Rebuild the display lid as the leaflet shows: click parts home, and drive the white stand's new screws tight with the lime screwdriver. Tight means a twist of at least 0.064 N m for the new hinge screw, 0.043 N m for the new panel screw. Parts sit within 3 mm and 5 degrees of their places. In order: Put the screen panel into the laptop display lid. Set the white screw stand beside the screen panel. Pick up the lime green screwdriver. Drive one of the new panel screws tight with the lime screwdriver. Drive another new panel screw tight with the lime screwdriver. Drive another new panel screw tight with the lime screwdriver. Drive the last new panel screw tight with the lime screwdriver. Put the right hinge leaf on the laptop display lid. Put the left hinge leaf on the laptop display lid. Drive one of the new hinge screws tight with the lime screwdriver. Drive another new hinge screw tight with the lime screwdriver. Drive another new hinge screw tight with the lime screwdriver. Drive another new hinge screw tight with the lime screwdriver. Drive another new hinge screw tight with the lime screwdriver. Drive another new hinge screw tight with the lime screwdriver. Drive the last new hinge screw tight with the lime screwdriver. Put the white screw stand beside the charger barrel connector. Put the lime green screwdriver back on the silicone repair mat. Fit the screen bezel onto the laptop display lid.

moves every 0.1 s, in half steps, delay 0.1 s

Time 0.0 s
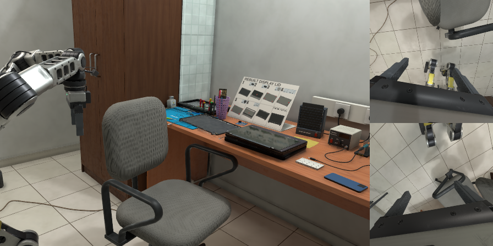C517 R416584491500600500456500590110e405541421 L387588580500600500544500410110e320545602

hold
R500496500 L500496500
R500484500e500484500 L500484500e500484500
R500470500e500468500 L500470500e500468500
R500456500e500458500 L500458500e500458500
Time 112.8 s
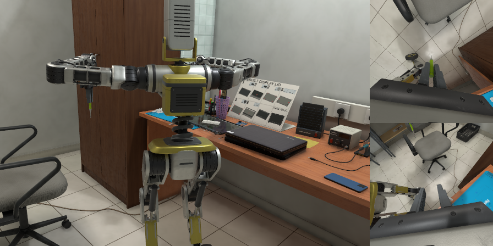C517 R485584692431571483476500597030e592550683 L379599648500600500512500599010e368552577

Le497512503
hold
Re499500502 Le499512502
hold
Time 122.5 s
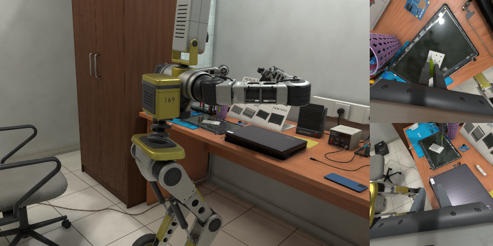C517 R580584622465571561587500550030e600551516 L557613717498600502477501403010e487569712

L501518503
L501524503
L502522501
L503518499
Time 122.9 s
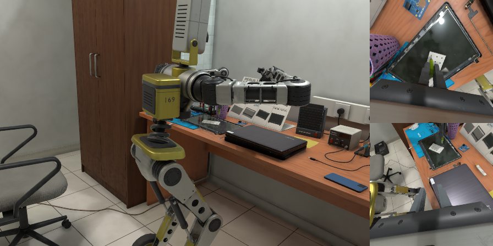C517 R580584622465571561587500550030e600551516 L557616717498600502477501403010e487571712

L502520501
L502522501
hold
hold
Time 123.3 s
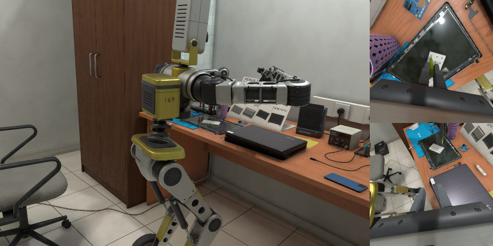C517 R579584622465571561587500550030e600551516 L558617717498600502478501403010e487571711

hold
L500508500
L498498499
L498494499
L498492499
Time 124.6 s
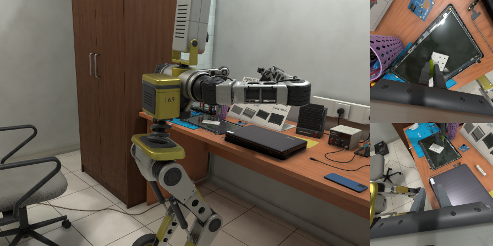C517 R580584622465571561587500550030e600551516 L558616721498600502477501403010e488570711

L499512502
L500504500
hold
hold
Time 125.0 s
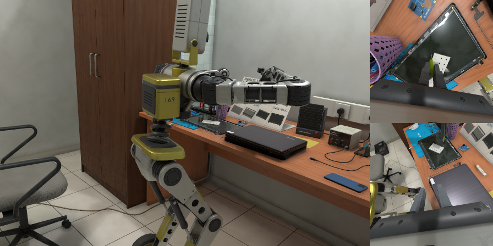C517 R580584622465571561587500550030e600551516 L558618721498600502477501403010e488571711

hold
L500500500
hold
L504500499
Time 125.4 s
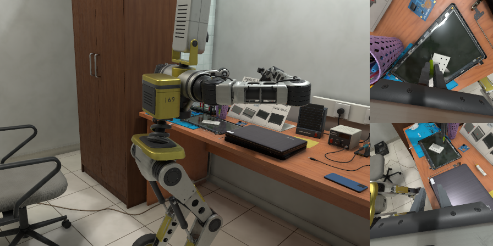C517 R580584622465571561587500550030e600551516 L558618721498600502477501403010e488571711

L515500499
L524500494500502500500
L526502486500506500500
L520502473500510500500
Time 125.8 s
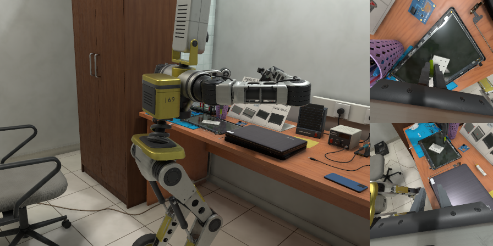C517 R580584622465571561587500550030e600551516 L562618720498600502476501403010e492571710

L504502459500514500500
L491500448500516500500
L486500446499518502500
L486502446499518502500
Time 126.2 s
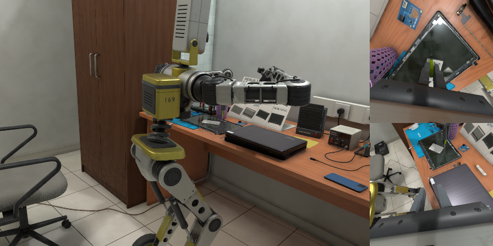C517 R580584622465571561587500550030e600551516 L563618711499600502466502406010e492572710

L487502448499518502500
L487500448498518499500
L488500447498518499500
L486502446497518501500
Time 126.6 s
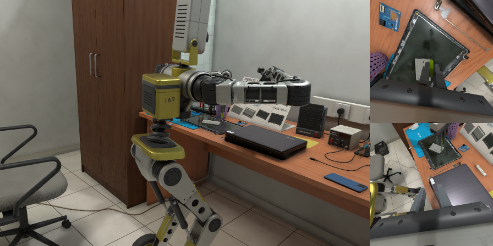C517 R580584622465571561587500550030e600551516 L560618700499600502453501412010e490573711

L486502444499518502500
L488500445500518500500
L488500447500518500500
L487500453497516501500
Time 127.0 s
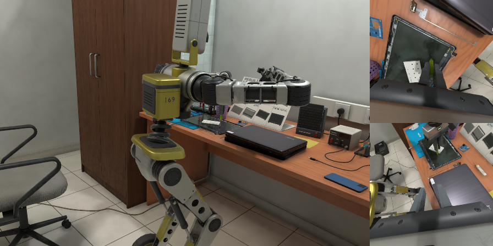C517 R580584622465571561587500550030e600551516 L557618688499600502442501419010e490574710

L491500465497512501500
L496500477500508500500
hold
L499500497
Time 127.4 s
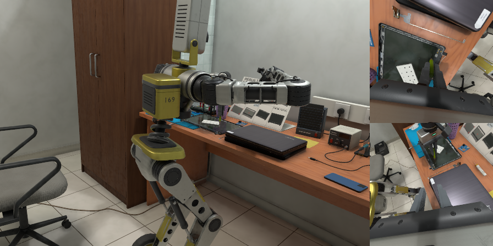C517 R580584622465571561587500550030e600551516 L555618681498600502435500424010e491575710

hold
hold
hold
hold
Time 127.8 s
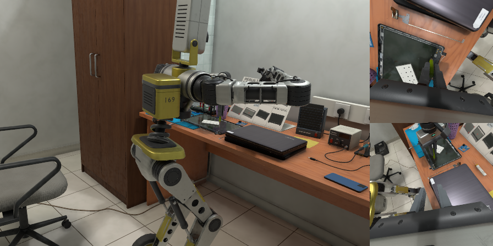C517 R580584622465571561587500550030e600551516 L555618681498600502435500424010e491575710

L493500495500502500500
L488500491
L484498490500502500500
L486498491
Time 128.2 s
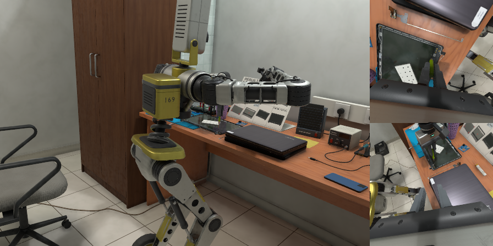C517 R580584622465571561587500550030e600551516 L553618680498600502435500424010e490575710

L491500495
L495500496
hold
L501500498
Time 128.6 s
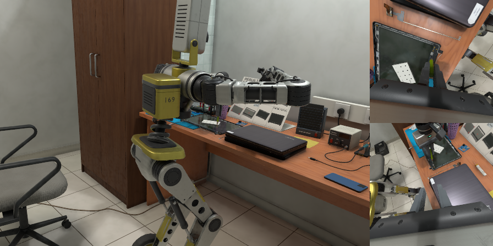C517 R580584622465571561587500550030e600551516 L551618679498600502434500425010e489575710

hold
hold
hold
hold
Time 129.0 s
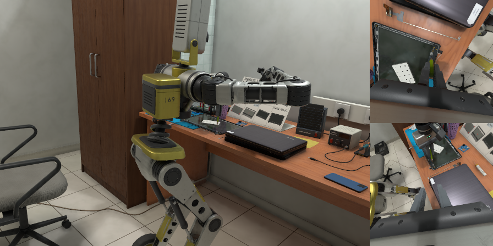C517 R580584622465571561587500550030e600551516 L552618679498600502434500425010e489575710

hold
hold
hold
L501500503
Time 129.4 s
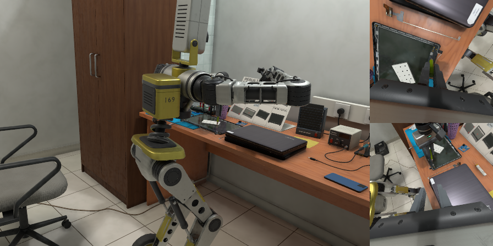C517 R580584622465571561587500550030e600551516 L552618679498600502434500425010e489575710

hold
L499500502
L498500499
hold
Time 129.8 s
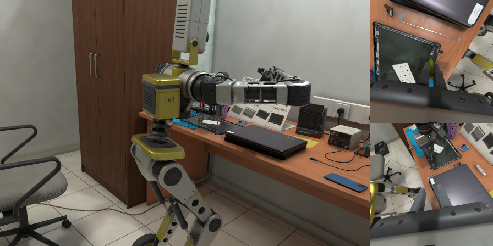C517 R580584622465571561587500550030e600551516 L552618679498600502434500425010e489575710

hold
hold
hold
hold
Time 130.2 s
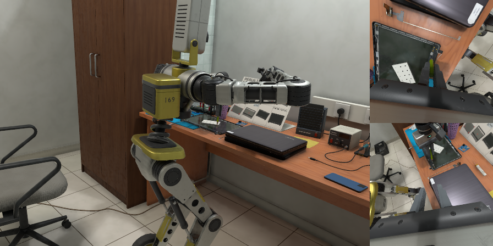C517 R580584622465571561587500550030e600551516 L552618679498600502434500425010e489575710

hold
hold
hold
hold
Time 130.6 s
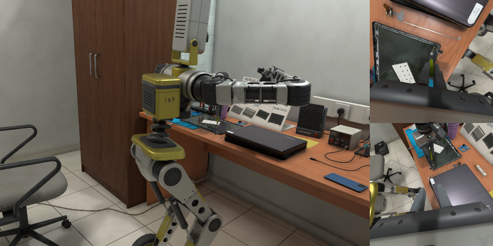C517 R580584622465571561587500550030e600551516 L552618679498600502434500425010e489575710

L500502500
hold
L500502500
L500502500
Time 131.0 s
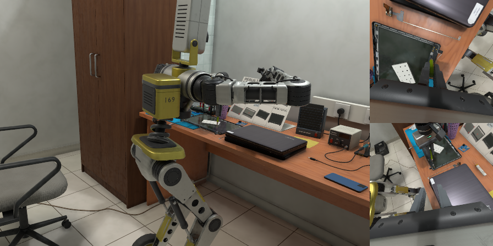C517 R580584622465571561587500550030e600551516 L552619679498600502434500425010e489575710

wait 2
L500500500
L500498500
L500496500
L500494500
hold
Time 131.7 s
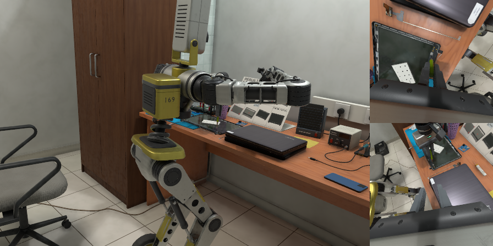C517 R580584622465571561587500550030e600551516 L552618679498600502434500425010e489575710

hold
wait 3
L500502500500502500500
L500506500500504500500
L500506500500506500500
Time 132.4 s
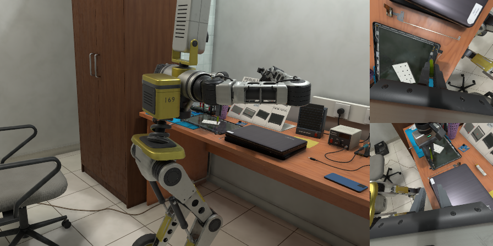C517 R580584622465571561587500550030e600551516 L552618679498600502434500425010e489575710

L500506500500506500500
hold
hold
hold
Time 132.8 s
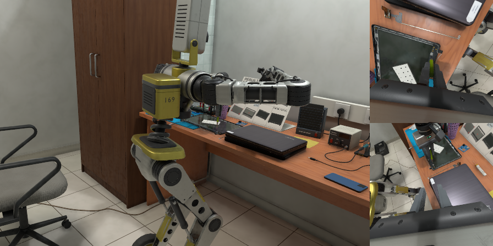C517 R580584622465571561587500550030e600551516 L552619679498600502431500427010e489575710

L500504500499550502500
L499504497497600503500e501488503
L499504497497620503500
L496504499497622503500
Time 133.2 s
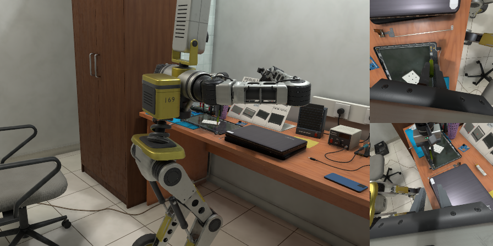C517 R580584622465571561587500550030e600551516 L552619679498600502403499477010e489573711

L496504499497622503500
L496504499497622503500
L496504499497622503500
L496504501497622503500
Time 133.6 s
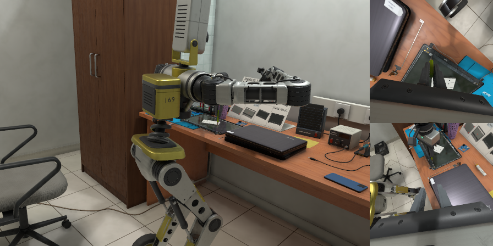C517 R580584622465571561587500550030e600551516 L551619678499600502422498562010e489572711

L496504501497622503500
L497504501499622504500
L497504501499622504500e499490502
L497504503499620504500
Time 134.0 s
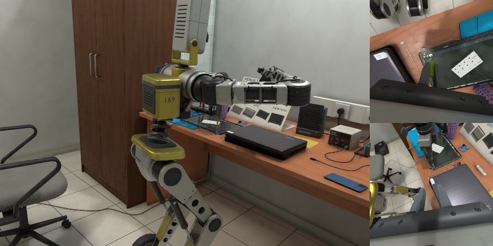C517 R580584622465571561587500550030e600551516 L551619679499600502500498600010e488571711

L497504503497620503500
L497504503499622504500
L499504502499622504500
L499504502499622504500
